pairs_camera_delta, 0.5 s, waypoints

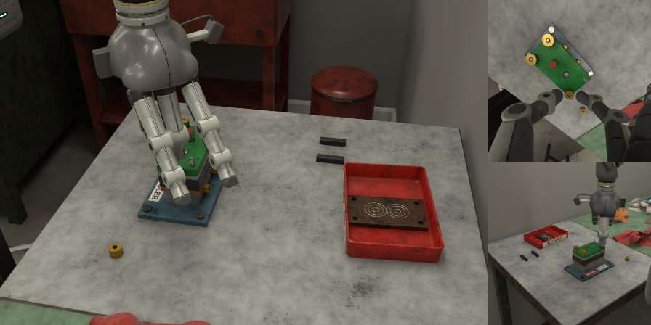R -110 -24 702, 3 80 60, 52 50 -69, 22, tips 0 -24 176, 30 125 157, 0 21 178, -30 123 158. Base. Camera 512, -3 -80 -60

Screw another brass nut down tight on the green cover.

position x=+0 y=+3 z=+3 rotation rx=-1.8 ry=-52.6 rz=-39.2 grip=-8 thumb thumb_x=+0 thumb_y=+5 thumb_z=+0 index index_x=+0 index_y=+0 index_z=+0 middle middle_x=+0 middle_y=-4 middle_z=+0 ring ring_x=+0 ring_y=+2 ring_z=-2 | base forward=+0 left=+0 turn_left=+0.0
